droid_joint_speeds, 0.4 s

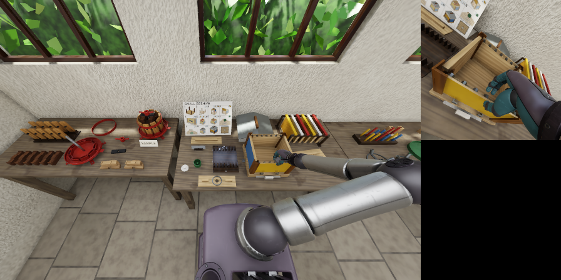R joints 75 65 37 103 -11 -2 -51, 466 -278 959, 1 2 -100, 100 0 1, 21, tips 14 29 124, 23 65 126, 6 65 125, -10 41 60, -22 39 56. Torso joints 882. Base. Head 0 52. Camera 17 151 1760, 61 0 -79, 0 -100 0

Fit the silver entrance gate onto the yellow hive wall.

[0.00, -0.01, 0.00, 0.01, 0.00, 0.00, 0.00, 0.76, 0.002, -0.003, 0.000, 0.003, 0.003, 0.000, 0.000, 0.000, 0.000, 0.000, -0.001, 0.007, 0.000, 0.000, 0.007, 0.000, 0.000, 0.000, 0.000, 0.00, 0.00]
